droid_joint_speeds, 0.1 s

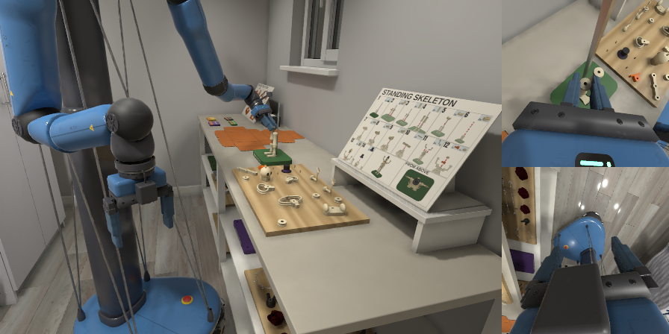R joints 5 -20 125 0 -105 18, 306 -235 138, -1 0 -100, -38 -92 0, 94. L joints 92 29 56 46 -98 75, 222 696 155, 71 -18 -68, -25 -97 -1, 22. Torso joints 765. Base. Camera 709 -600 466, -39 85 -35, 90 43 2

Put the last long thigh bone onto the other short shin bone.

[0.00, 0.00, 0.00, 0.00, 0.00, 0.00, 0.00, 0.01, 0.02, -0.19, -0.02, 0.11, -0.13, 1.00, 0.000, 0.000, 0.000, 0.00]
